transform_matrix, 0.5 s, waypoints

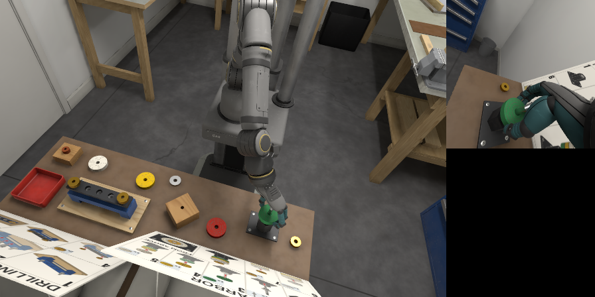R 456 183 85, 0 0 -100, 64 77 -1, 48, tips 13 9 105, 19 70 105, 5 70 105. Base. Camera 826 100 740, -63 -11 -77, -27 96 9
matrix: -0.766 0.642 -0.005 0.456 0.642 0.766 -0.003 0.183 0.002 -0.005 -1.000 0.085; gripper: 0.048; thumb: 0.013 0.009 0.105; index: 0.019 0.070 0.105; middle: 0.005 0.070 0.105
base: 0.000 0.000 0.000

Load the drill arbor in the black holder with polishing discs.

matrix: -0.766 0.642 -0.004 0.456 0.642 0.766 -0.003 0.184 0.001 -0.004 -1.000 0.080; gripper: 0.055; thumb: 0.013 0.006 0.105; index: 0.020 0.074 0.105; middle: 0.005 0.074 0.105
